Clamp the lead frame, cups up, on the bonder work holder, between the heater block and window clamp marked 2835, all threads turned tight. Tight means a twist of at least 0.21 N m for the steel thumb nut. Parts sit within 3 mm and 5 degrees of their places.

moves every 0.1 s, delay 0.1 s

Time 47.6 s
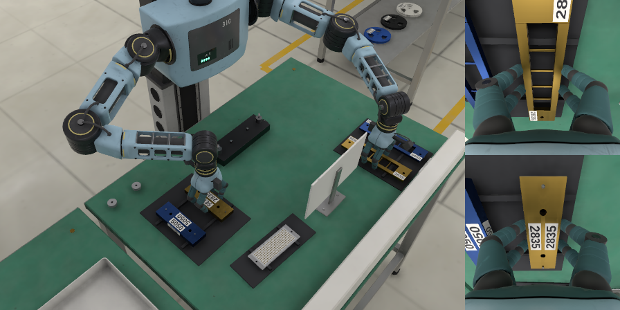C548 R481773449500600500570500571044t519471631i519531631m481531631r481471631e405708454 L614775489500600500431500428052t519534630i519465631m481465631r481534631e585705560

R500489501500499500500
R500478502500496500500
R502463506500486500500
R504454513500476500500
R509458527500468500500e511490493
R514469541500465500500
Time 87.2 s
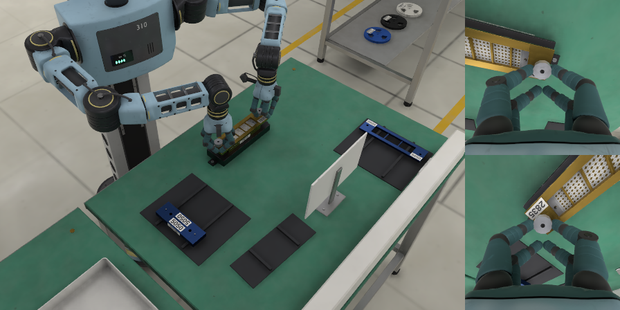C548 R489761491500600500600500506021t519482631i519519631m481508628r481492628e415703470 L527761528500600500552500586021t519518631i519481631m481492628r481508628e533697604

hold
hold
L499500501
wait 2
R496501501500512500500t500511496i500484494m500496498r500504498 L498500499500512500500t500490497i500518493m500504498r500495498
R494501501500526500500t500512495i500482493m500494497r500506497 L497500497500526500500t500489497i500519493m500506498r500494498
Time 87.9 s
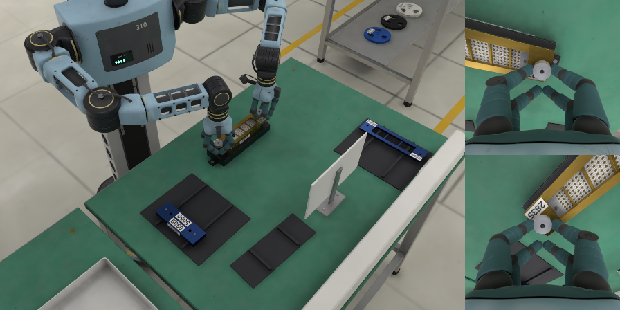C548 R489762491500600500600500505021t519482631i519519631m481508628r481493628e415704470 L527762528500600500552500585021t519518631i519480631m481492628r481508627e534698604

R492501502500544500500t500512496 L494500495500544500500m500506498
R490500504500557500500m500495498 L492500495500557500500e503498493
R490500506500566500500 L491500496500565500500
R490500507500569500500 L490500497500568500500i500519493
R492500509500570500500e497511500 L489500499500569500500
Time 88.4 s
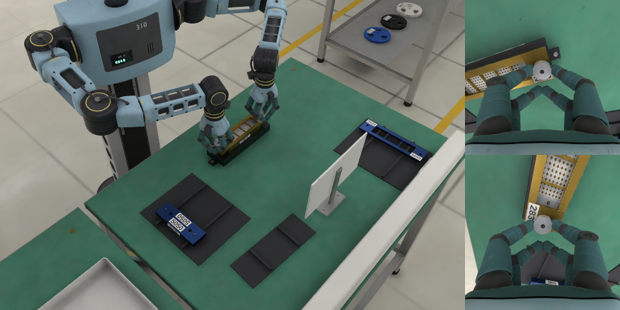C548 R486762491500600500584500446020t518482631i519519631m481507627r481494627e413705468 L525762526500600500592500538021t519517631i519481631m481494628r481506627e534697602

R493500511500570500500e498511501 L489500501500569500500
R496500511501569500500 L489500503499569500500
R498500512500569500500 L490500505499569500500
R500500512500569500500 L491500507500569500500
R502500511500569500500 L493500508500569500500
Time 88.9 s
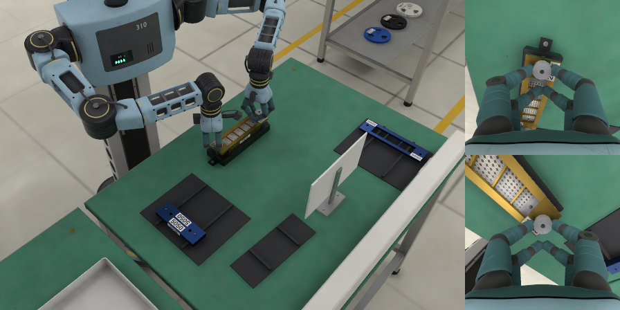C548 R484762496500600501496501400020t518483631i519519631m481507627r481494627e412708468 L521762527500600500580500440021t519517631i519481631m481494628r481506627e534698602

R505500510501569500500 L495500509500569500500
R506500508500569500500 L497500510500569500500
R508500507500569500500e508510512 L499500511500568500500
R509500505500569500500 L501500510500568500500
R509500503500569500500 L503500510500569500500
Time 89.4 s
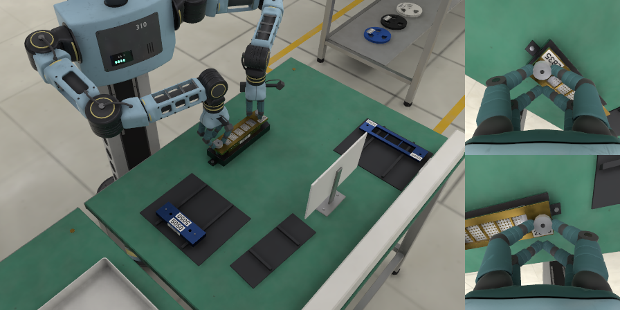C548 R487762500500600500408500462020t518483631i519519631m481507627r481494627e416712473 L519762531500600500479500402021t518518631i519481631m481494628r481506627e533697606

R509500500500569500500 L505500509500569500500
R509500498500568500500 L506500508500569500500
R508500496500569499500 L508500506500569500500
R507500494500569500500e505508510 L509500504500569500500
R506500493500569500500e504509510 L509500502500569500500
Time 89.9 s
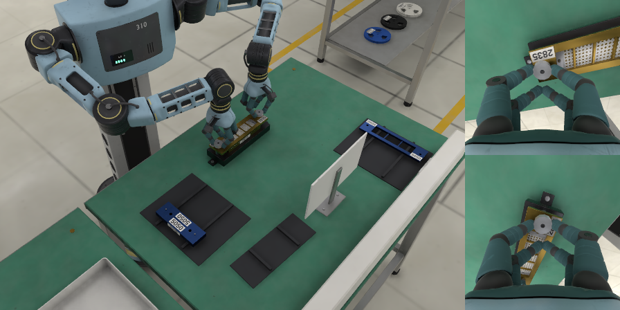C548 R491762499500600500414500551020t518482631i519519631m481507627r481494627e418714476 L521763534500600500409500458020t519518631i519481631m481494628r481506627e532696609

R504500491500569500500 L509500500500568499500
R502500490500569500500e501501502 L509500498500568499500
R500500490500569500500e499499499 L508500496500569499500
R498500490499569500500 L507500494500569500500
R495500490499569500500 L506500492500569500500
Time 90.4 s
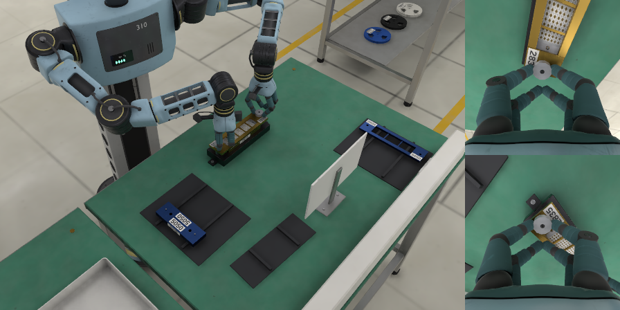C548 R494763495499600500500500600020t518482631i519519631m481507627r481494627e419716479 L525763534500600500417500556020t519518631i519481631m481494628r481506627e532696610

R493501491500566500500t500509497i500487496m500497499r500503499 L504500492500566500500t500491497i500514495m500503498r500496498e505500490
R494500494500550499500t500503499i500495499m500499500r500501500 L502500494500549499500t500497499i500505498m500501499r500499499e504499492
R495500497500530499500t500499500i500501500m500501500r500499500 L500500496500530499500t500501500i500499500m500499500r500501500
R497500499500513500500t500497500i500503500m500503500r500497500 L500500498500513499500t500503500i500497500m500497500r500503500
R498500500500505500500t500495500i500505500m500505500r500495500 L499500500500505500500t500505500i500496500m500495501r500505501
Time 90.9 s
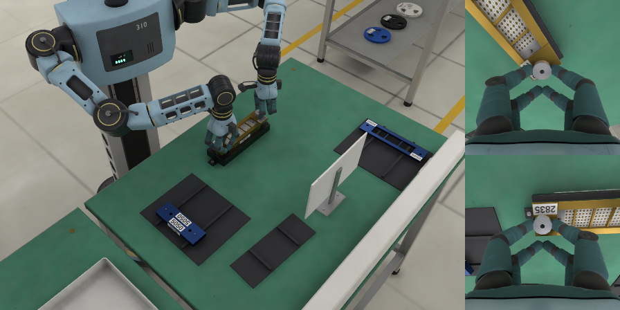C548 R492763492500600500576500566023t518480631i519520631m481508627r481493628e417719478 L527763531500600500488500599024t519519632i519479631m481492628r481507627e533696607

R499500500t500493500i500507500m500512502r500488502 Lt500507499i500493500m500488502r500512502
Rt500496500i500503500m500512503r500487503 L499499500t500504500i500495500m500487503r500513503
Rt500499500m500511503r500489503 Li500499500m500489502r500511502
R499499500500496500500r500493502 L499499500500496500500i500502500r500507502
R500498503500477499500m500504501r500496501 L498498503500476499500m500496501r500504501
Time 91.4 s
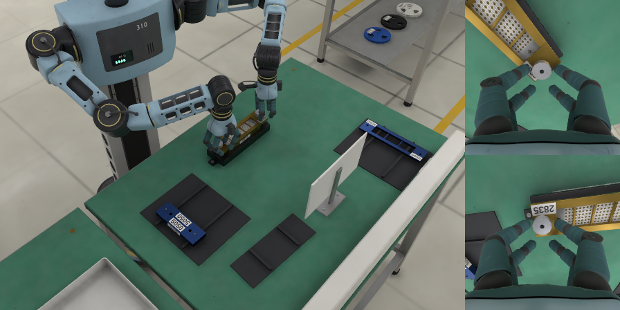C548 R492763492499600500577500564034t518475631i519525631m481521630r481479630e417719478 L528763531500600500491500600035t519525631i519474631m481479630r481521630e533696607

R502497506500455499500 L497497507500453499500r500503501
R502497509500439499500r500498500 L495497509500437500500
R502498510500432500500m500501500 L493497509500431500500
R500499511500431500500 L491498507500429500500
R498499510500431500500 L490499505500429500500
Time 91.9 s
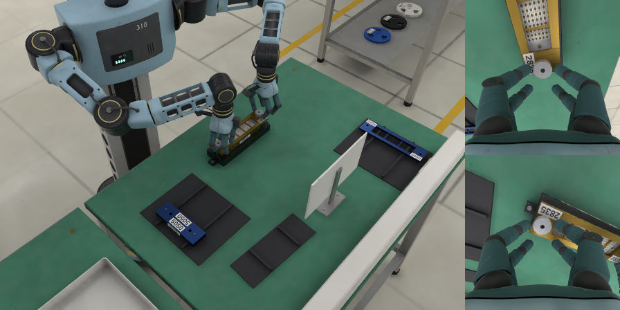C548 R493762495500600500514500599034t518475631i519525631m481524631r481476631e419715477 L526762534500600500425500566033t519525631i519476631m481476631r481524631e532696609

R496499510500431500500e499495498 L488500503500429500500
R494499509500431500500e498496497 L488499501500429500500
R492499509500431500500e498496496 L488499499500429500500
R490499507500431500500 L489499497500429500500
R489499505500431500500 L490500495500429500500
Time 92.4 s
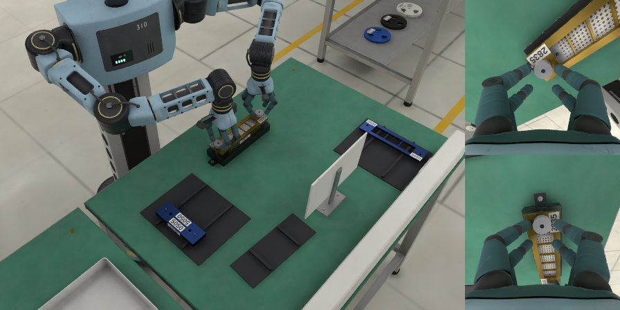C548 R492762498500600500429500571034t518475631i519525631m481524631r481475631e419713476 L522762535500600500403500477033t519525631i519476631m481476631r481524631e532696610

R489500503501431500500 L491500493500428500500
R488500501501431500500 L492499491500428500500
R488499498500431500500 L494499490500429500500e505501489
R489499496500431500500 L497499490500429500500e504501490
R490499494500431500500 L500499489500429500500e504501489
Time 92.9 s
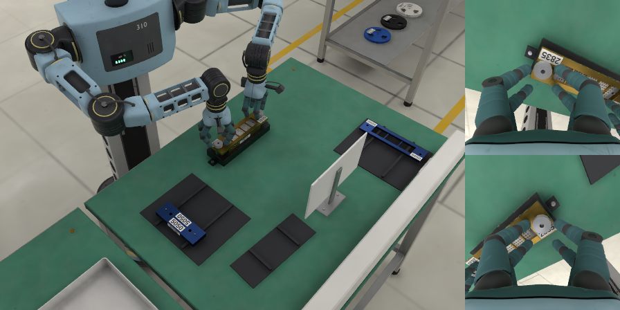C548 R488762500500600500403500475034t518475631i519525631m481524631r481475631e416710472 L519762532499600500474500403033t519525631i519476631m481476631r481524631e533697606

R491500493500431500500 L502499490500428500500e504500490
R493499492500431500500 L503499490500429500500
R495499491500431500500 L506500492500429500500
R497499490500431500500 L507500494500429500500
R499499490500430500500 L508499496500429500500
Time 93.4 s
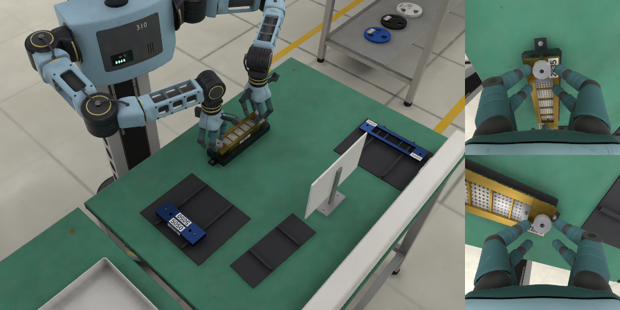C548 R484762496500600500472500404034t518475631i519525631m481524631r481475631e413707468 L520762527499600500572500431033t519525631i519476631m481476631r481524631e534697602

R501500490500430500500 L509499498500429500500
R503500491500431500500 L509499500500429500500
R505499492500431500500 L510500503500428500500
R507499494500431500500e506498505 L509500505500428500500
R508500495500433500500 L507500506500431500500
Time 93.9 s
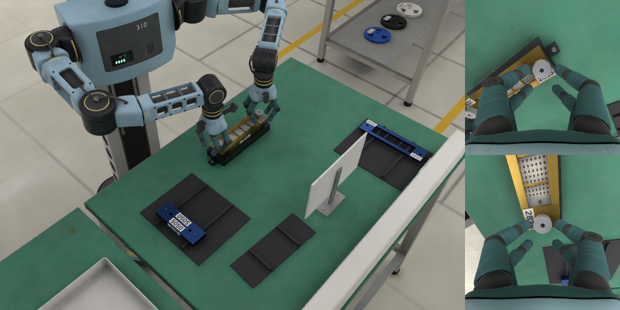C548 R486762492500600500576500435034t518475631i519525631m481524631r481475631e414703468 L525762526500600499592501540033t519525631i519476631m481476631r481524631e534698603

R507501497500443500500 L505500506500442500500
R505501499500456500500t500506500i500493500m500495500r500506500 L503500506500456500500t500493500i500505500m500505500r500494500
R502500500500473500500t500502500i500497500m500498500r500502500 L501500504500473500500t500489500i500510500r500490500
Rt500506498i500491497m500492498r500508498 Lt500494499m500505500r500495500
Rt500506500i500494500m500496500r500505500 Li500499500m500505500r500495500
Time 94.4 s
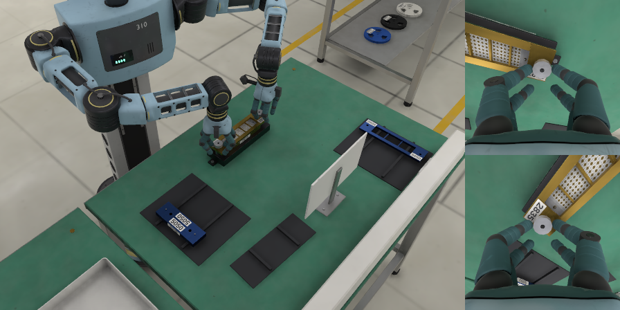C548 R489763491499600500600501498027t518478631i519522631m481522631r481478631e415703469 L527762528500600499545501589024t519519632i519479631m481479631r481520631e533697604

Rt500504500i500500501 Lt500499499m500505500r500497500
Rt500498500i500501500m500498501r500503501 Lt500497499i500504498m500502499r500497499
Rm500497501r500503501 Lt500493498i500512497m500507497r500492497
Rt500503500i500495499m500499500r500501500 Lt500489496i500518494m500512495r500487494
Rt500508498i500489497m500494497r500507497 Lt500488496i500518494m500513495r500487494
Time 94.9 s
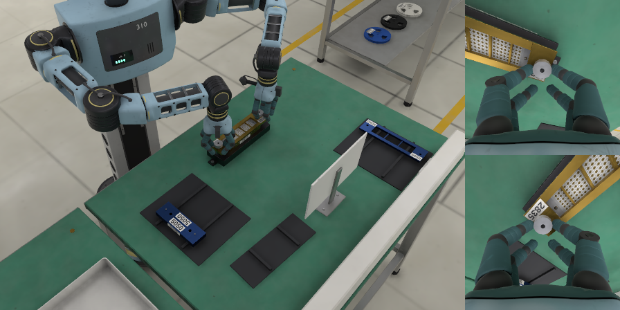C548 R489762491499600500600501501026t518480631i519522631m481517631r481484631e415703469 L527763529500600499542501591022t519519631i519480631m481485630r481513630e533697605

Rt500511497i500483495m500488495r500512495
R498499500500502499500t500511496i500482493m500487494r500513494 L499499500501502499500m500505498r500495498
R497499500500512499500t500511496i500482493 L498499499501512499500m500504498
R495499501500526500500m500495498 L496499497500526500500
R492499502500544500500 L494499495500545500500
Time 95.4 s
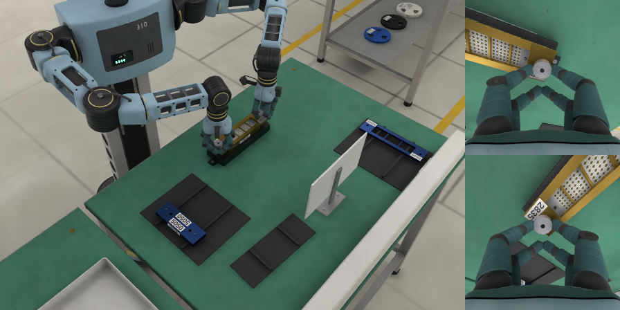C548 R489762491500600500600500497021t518482631i519519631m481507627r481494627e415703469 L527763528500600500546500589021t519518631i519481631m481493627r481506627e534697604

R490499504500559500500 L492499494500559500500
R489499506500568500500 L490499495500568500500e503499492
R490499508500572500500 L488499496500572500500
R492499509500574500500 L488499499500573500500
R494499510500574500500 L487499502500573500500
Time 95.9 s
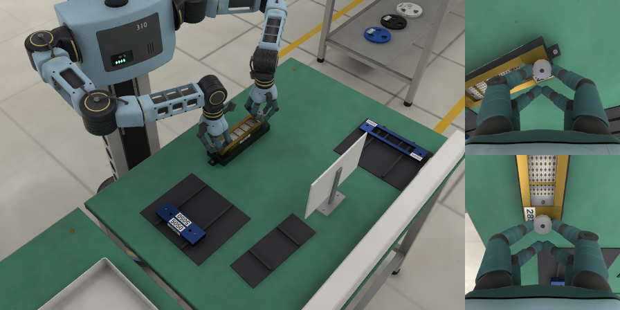C548 R485763493500600500556500417021t518482631i519519631m481507627r481494627e413705468 L524763526500600500599500515020t519517631i519481631m481493627r481505627e534698601

R497499511500574500500e501510504 L488499504500573500500
R499499511500573500500 L489499507500574500500
R501499511500573500500 L491499509500574499500
R503499510500573500500 L493499510500573499500
R505499509500574500500 L495499511500573500500
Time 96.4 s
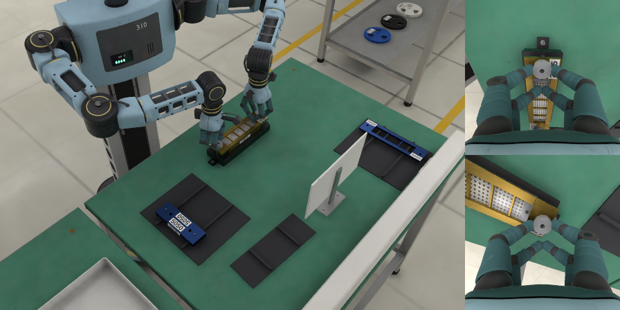C548 R485763497500600500451500413020t518482631i519519631m481507627r481494627e414708470 L519763528499600500558500418020t518517631i519481631m481493627r481505627e534697603

R507499507500574500500 L498499512500573500500
R508499505500574500500 L501499512500573500500
R509499503500573500500e509509512 L503499512500573500500
R509499500499573500500e507508511 L506499511500573500500
R509499498499573500500e506509511 L507499509499573500500
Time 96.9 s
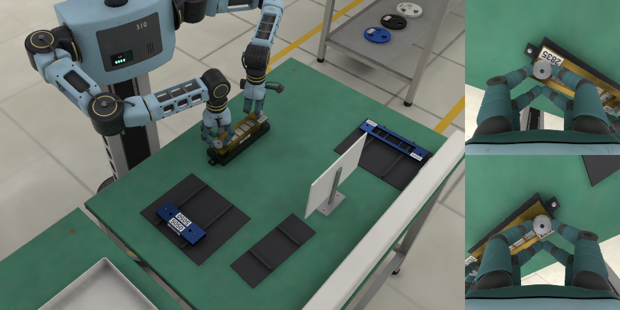C548 R489763500500600501400500504021t518481631i519518631m481507627r481494627e417712474 L519763532499600501454500411020t518518631i519481631m481493627r481505627e532697607

R508499495500574500500 L509499507499573499500
R507499493500574500500 L510498505499573499500
R505499492500574500500 L511498503500573499500
R503499490500573500500 L512498500500573500500
R501499490500573500500 L511499497500573500500
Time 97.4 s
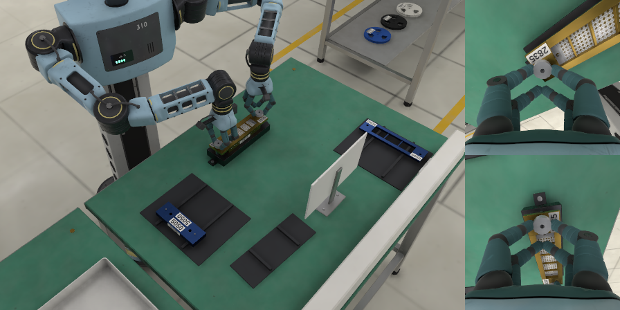C548 R493763497500600500458500591020t518482631i519518631m481507627r481494627e419714477 L523763535500600501400500501020t518518631i519481631m481493627r481505627e531696610

R499499489500573500500 L510499495500573500500
R496499489499574500500 L508498493499573499500
R494499490500570500500t501509498i500488496m500497499r500503499e497512503 L507498492499569499500t500491497i500513496m500503499r500497499e503499493
R494499493500552500500t500503500i500496499m500499500r500501500 L504499493499552499500t500497499i500504499m500501500r500499500
R495499496500531500500t500498500i500501500m500501500r500499500 L502498495500531500500t500501500i500499500m500499500r500501500
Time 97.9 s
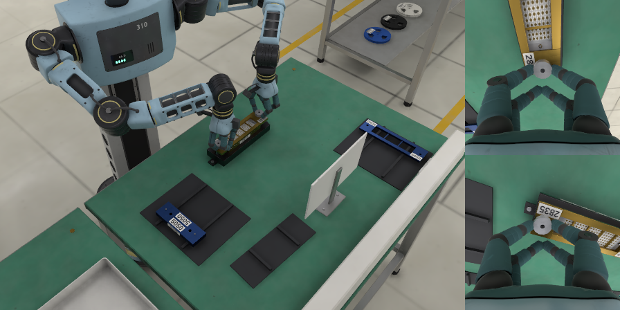C548 R492763492500600500559500580021t518482631i519519631m481507627r481494627e417718478 L527763533500600500453500588021t519519631i519482631m481493628r481506627e532696608

R497499499500514500500t500496500i500502500m500503500r500497500 L500499498500514500500t500503500i500497500m500497500r500503500
Rt500494499i500504499m500505500r500495500 Lt500504500i500495500m500495500r500505500
Rt500495500i500505499m500511502r500488502 Lt500506500i500494500m500489502r500513502
Rt500498500i500503500m500512503r500487503 Lt500503500i500497500m500488503r500514503
Rm500511503r500489503 Lm500490503r500512503
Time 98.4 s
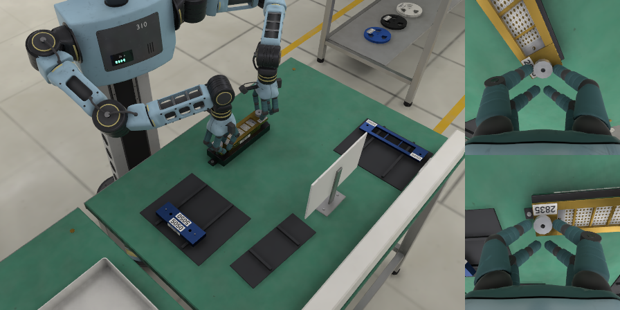C548 R492762492500600500574500568031t518476631i519524631m481512628r481488628e417719478 L528763532500600500471500596031t519524631i519477631m481487628r481511628e532696607

R499499501500496500500r500493502 L498499501500496500500m500493502
R501499503500477500500m500504501r500495501 L497498504500477500500r500504501
R503498506500456500500 L495497507500456500500
R503498509499440500500m500502500 L492498508500440500500
R502498511499433500500t501500500 L490498508500434500500m500499500r500501500
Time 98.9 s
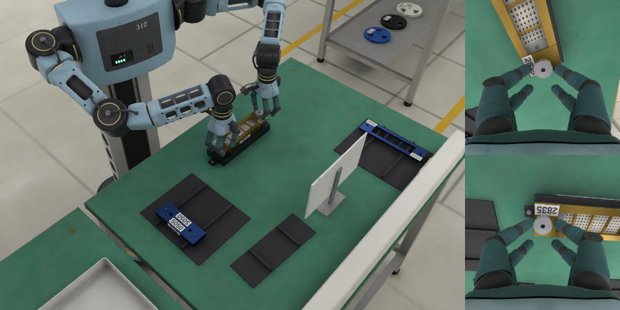C548 R493762493500600500556500583033t518476631i519525631m481523631r481476631e418718478 L527762533500600500449500586033t519525631i519476631m481477631r481523631e532696608

R499499511500432500500 L490499506500431500500
R498499511500431500500 L489499504500431500500
R495499510500432500500 L488500501500431500500
R494499509500431500500 L488499499500432500500
R491499508501432500500e497497495 L489499497500432500500
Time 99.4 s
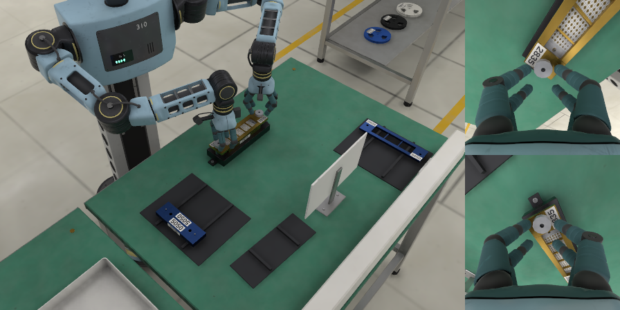C548 R493762498500600499451501587033t519476631i519525631m481525631r481476631e419713476 L523762535500600500400500493033t519525631i519476631m481476631r481524631e531696610

R490499506501432500500 L490499496500431500500
R489500504500432500500 L491499494500431500500
R489499502500431500500 L492499492500431500500
R488499500500431500500 L494499491500432500500e505501489
R488499498500431500500 L496500490500431500500e505500488
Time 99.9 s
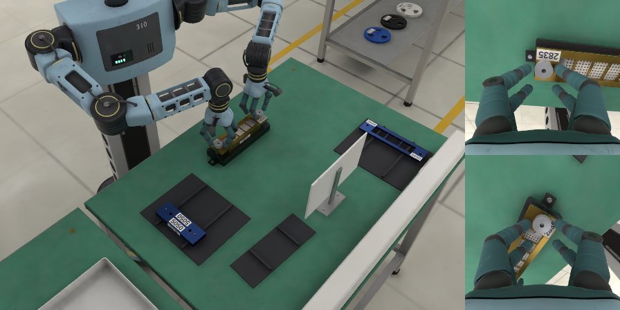C548 R489762500500600500400500503033t519476631i519525631m481525631r481476631e417710473 L519762533500600500455500411033t519525631i519476631m481476631r481524631e533697607

R489500497500432500500 L498499490500431500500
R490500495500432500500 L500499490500431500500
R492499493500432500500 L502499491500432500500
R493499491500431500500 L504499491500432500500
R495499490500431500500 L506500493500432500500
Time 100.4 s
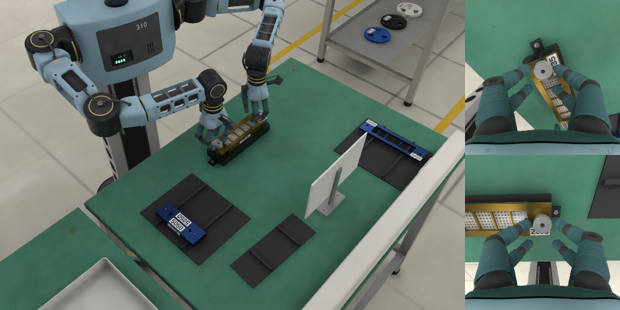C548 R485762498500600500438500422033t519476631i519525631m481525631r481476631e414708470 L519762529499600500544500410033t519525631i519476631m481476631r481524631e534697603

R497499490500432500500e497496496 L507499494500431500500
R500499490500432500500e498498498 L508499496500431500500
R502499490500431500500e501497500 L509499498500431500500
R503500491500431500500 L509499501500432499500
R505500493500431500500 L509500503500432499500
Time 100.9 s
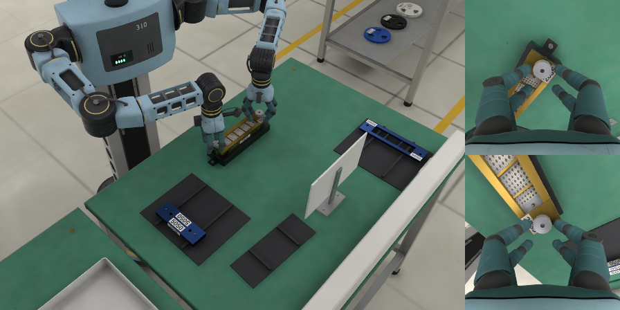C548 R485762493500600500545500410033t519476631i519525631m481525631r481476631e413705468 L523762526499600500600501502033t519525631i519476631m481476631r481524631e534698602

R506500494500432500500 L508500505500432500500
R508499495500434500500 L507500506500433500500
R507500497500443500500 L505500506500443500500
R505501499500456500500t500505500i500494500m500495500r500505500 L503500506500456500500t500493500i500506500m500505500r500495500
R502500500500473500500t500501500i500498500m500499500r500502500 L501500504500474500500t500489500r500490500
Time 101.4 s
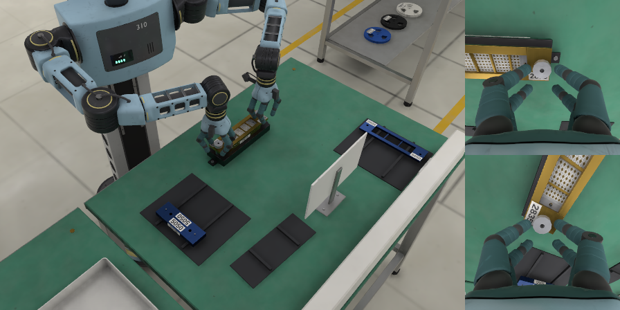C548 R488762491499600500599501485033t519476631i519525631m481525631r481476631e415703469 L527762528500600500556500583033t519525631i519476631m481476631r481524631e533698604

Rt500504499i500492498m500493498r500507498 Lt500494500i500506500m500505500r500493500
R499499500t500504500i500495500m500496500r500504500 Lt500497500i500501500m500505500r500495500
Lt500500499m500505500r500497500
Rt500498501i500501500m500498501r500503501 Lt500496498i500505498m500503499r500498499
Rm500497501r500503501 Lt500492497i500512496m500508497r500492497
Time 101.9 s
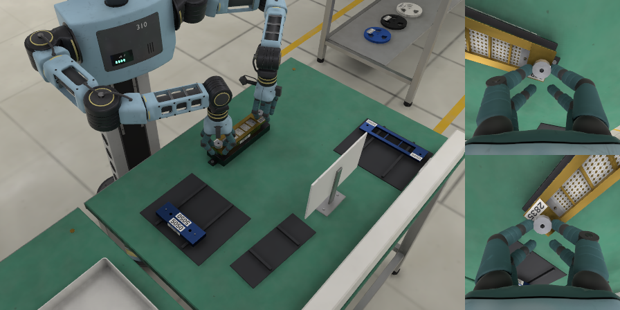C548 R489762491499600500600501501023t519481631i519520631m481519630r481482630e416702470 L527762529500600500542500591024t519518632i519479632m481483631r481516631e533698604

Rm500496501r500504501 Lt500488496i500518494m500513495r500487495
Rt500503499i500496499m500498499r500502499 Lt500487496i500519494m500513495r500487495
Rt500508498i500489498m500493497r500508497 Lt500488496i500518493m500508496
Rt500512496i500483495m500487494r500513494 Lr500495498
Rt500511496i500483494m500487494r500513494 Lm500504498
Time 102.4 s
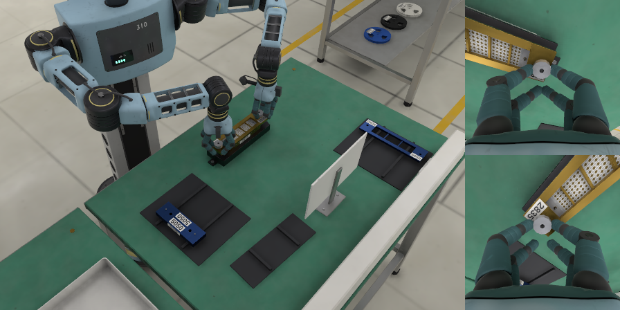C548 R489763491499600500600501501022t519481631i519519631m481514630r481487630e416703470 L527763529500600500542500591020t519517631i519480631m481493628r481506627e533698604

R498499500500502499500t500511496i500483493m500491496 L499499500500501500500
R497499501500512499500 L498499499500512500500
R495499501500526500500m500495498 L496499497500525500500e503496495
R492499502500545500500 L494499495500544500500e502498493
R490499504500559500500 L492499494500559500500e503499492
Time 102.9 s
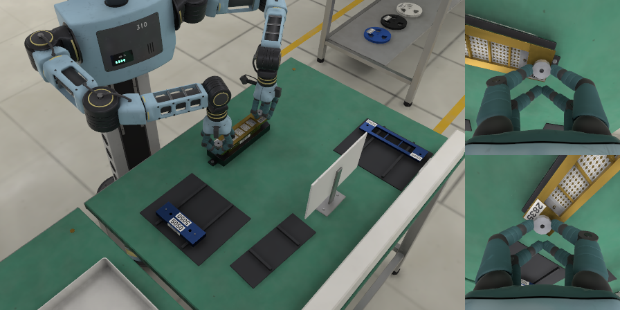C548 R488763491500600500599500488020t519482630i519518631m481507627r481494627e415703469 L527763528500600500553500585020t519517631i519480631m481493627r481505627e534697604

R489499506500568500500 L490499495500569500500
R490499508500572500500 L488499496500572500500
R492499510500573500500 L487499499500573500500
R494499511500574500500e500510502 L487499502500573500500
R496499512500574500500 L488499504499573500500
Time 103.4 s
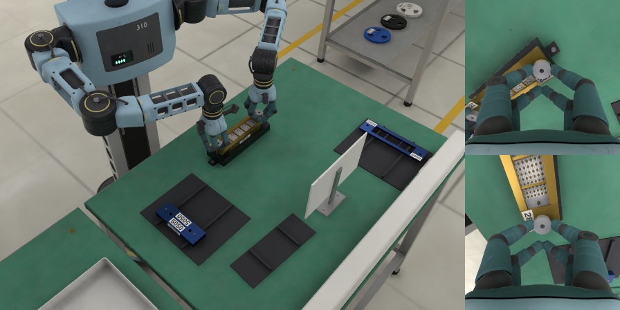C548 R485763494500600500536500407020t519482630i519518631m481507627r481494627e413705468 L523763526500600500600500493020t519517631i519480631m481493627r481505627e534698601

R499499512500574500500 L489499507500573500500
R501499511500573500500 L490499509500573500500
R503499510500573500500 L492499511500573500500
R505499509500573500500 L494499512500573500500
R507499508500573500500 L497499513500573500500
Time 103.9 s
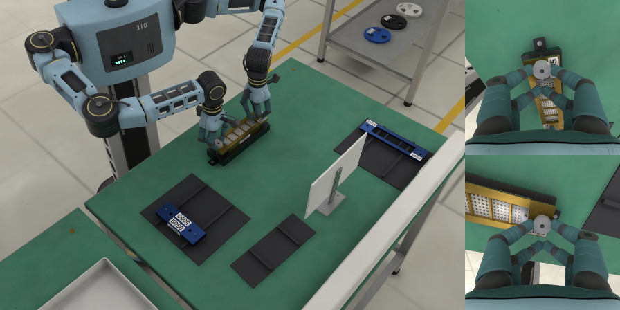C548 R485763498500600500442500419020t519482630i519518631m481507627r481494627e414708470 L519763528499600500549500413020t518517631i519481631m481493627r481505627e534698603

R509499505500573499500e507510511 L500499513500573499500
R509499503500574499500 L502499513500573500500
R510499501499574500500 L505499512500573500500
R510499499500573500500 L507499510500573500500
R509499496500573500500 L509498508500573499500
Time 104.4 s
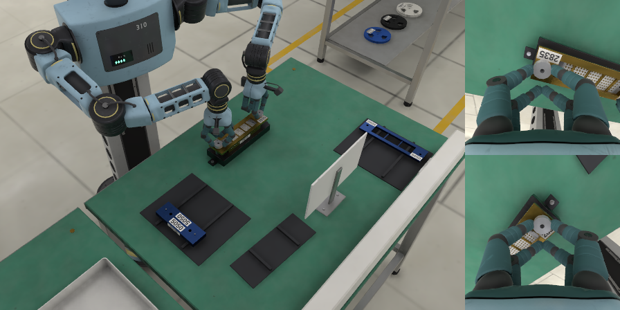C548 R490763500500600500401500515020t519482630i519518631m481507627r481494627e417712474 L519763533499600500444500417020t518518631i519481631m481493627r481505627e532697607

R507499494500573500500 L510498506500573499500
R505499492499573500500 L511499504500573499500
R504499491499573500500 L511499501500573500500
R501499490499573500500e500509505 L511498498500573500500
R499499490500573500500 L510498496500573500500
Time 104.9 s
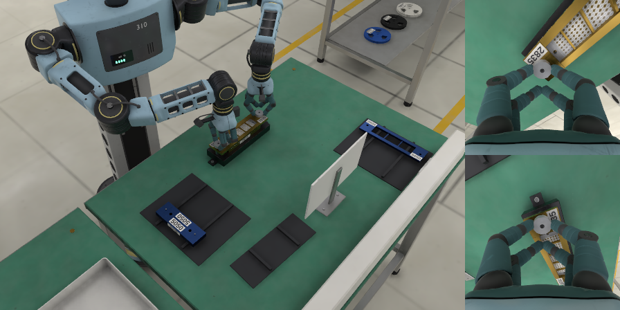C548 R493763497500600500468500595020t519482630i519518631m481507627r481494627e419714477 L523763535500600501401500512020t519518631i519481631m481493627r481505627e531696610

R496499490500574500500 L509498494499573499500e504499494
R494499490500570500500t500508498i500487496m500496499r500504499 L507498493499569499500t500491497i500513496m500503499r500497499e503499493
R495499493500553500500t500503500i500496499m500499500r500501500 L504498494499552499500t500497499i500504499m500501500r500499500e503498494
R496499496500532500500t500499500i500501500m500501500r500499500 L502498496500531500500t500501500i500499500m500499500r500501500
Rt500497500i500503500m500503500r500497500 L500499498500514500500t500503500i500497500m500497500r500503500
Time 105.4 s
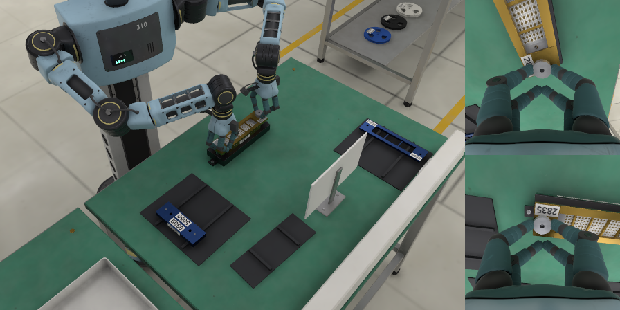C548 R492763492500600500565500576021t519481631i519519631m481507628r481494628e418718478 L527763533500600500459500591021t519518631i519480631m481492628r481506628e532696608

R498499500t500495500i500505500m500505500r500495500 Lt500505500i500495500m500495500r500505500
Rt500494500i500506500m500511502r500488502 Lt500507500i500493500m500489502r500513502
Rt500497500i500503500m500512503r500487503 Lt500504500i500497500m500488503r500514503
Rm500511503r500489503 Li500500499m500490503r500512503
Rt500501500r500493502 Lt500499500m500493502
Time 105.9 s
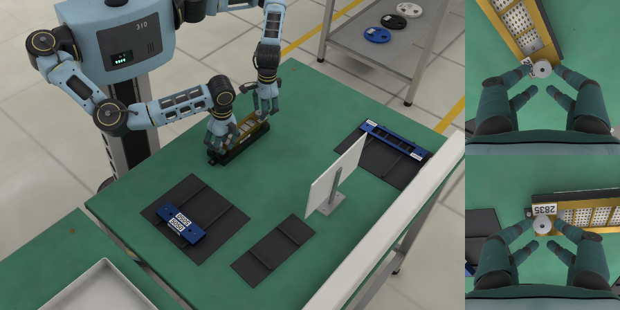C548 R492763492500600500573500568034t519475631i519525631m481518630r481482630e417718478 L528763532500600500470500595035t519525631i519474631m481481630r481518630e532696607

Rm500504501r500495501 Li500501500r500504501
R500499502500488499500 L498499502500488500500
R502498504500466499500m500502500 L496498505500466500500
R503498507500446499500 L494498507500446500500r500501500
R502498509500436500500 L492498508500436500500
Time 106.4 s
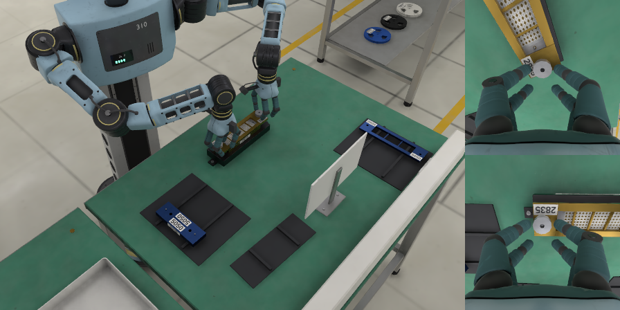C548 R493762493500600500556500583033t519476631i519525631m481524631r481476631e418717477 L527762533500600500449500586033t519524631i519475631m481476631r481524631e532696609

R501499511500433500500 L491498506500433500500
R499499511500432500500 L489499505500432500500
R497499511500431499500 L488499502500431500500
R494499510500431499500e500496497 L488499500500431500500
R492499508500432500500e498497496 L488499498500431500500
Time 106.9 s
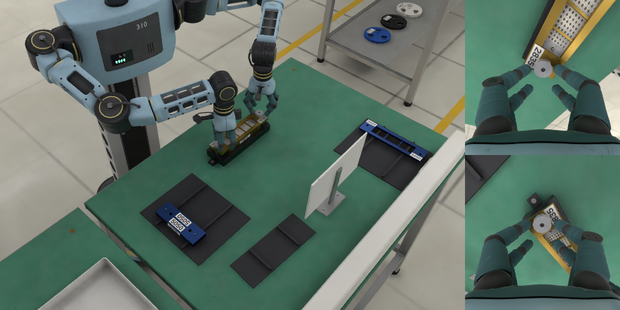C548 R493762497500600500460500591033t519476631i519525631m481525631r481476631e419713476 L523762535500600500400500503033t519524631i519475631m481476631r481524631e531696610

R491499507500432500500e497496495 L489499497500432500500
R490499505500432500500e497495494 L491499495500432500500
R489499503500432500500 L492500493500431500500
R488500502500431500500 L493500491500431500500
R488499499500431500500 L495499490500431500500
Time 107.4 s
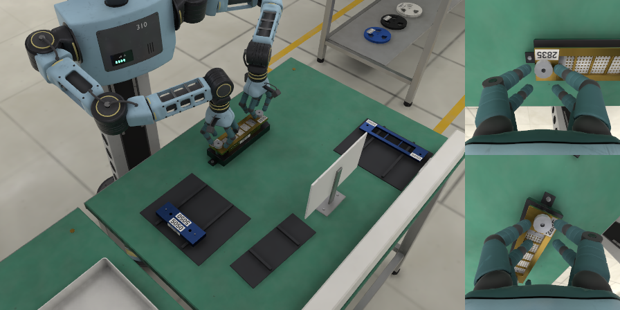C548 R490762500500600500403500523033t519476631i519525631m481525631r481476631e418711474 L520762533500600500437500422033t519524631i519475631m481476631r481524631e532696608

R489500497500431500500 L497499490500432500500e505500489
R490499495500432500500 L499499490500432500500
R491499493500432500500 L501499491500431500500
R492499492500432500500 L503499491500431500500
R494499491500432500500 L505499492500431500500
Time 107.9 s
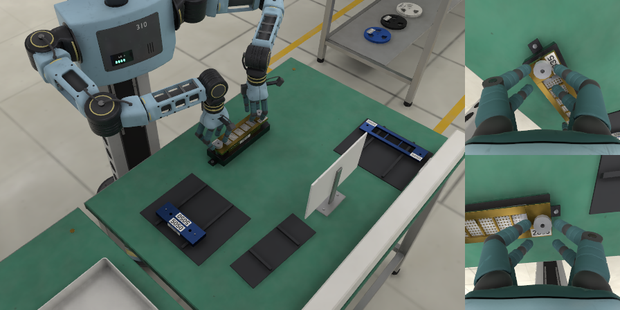C548 R486762498500600500430500428033t519476631i519525631m481525631r481476631e415708470 L519762529500600500535500406033t519524631i519475631m481476631r481524631e534697603

R496500491500431500500 L507500494500432500500
R498499490500431500500e498496497 L508499495500432500500
R500499490500431500500e500498499 L509499498500432500500
R502499491500432500500e501496500 L509499500500432500500
R504500492500432500500e504496502 L509500502500431500500
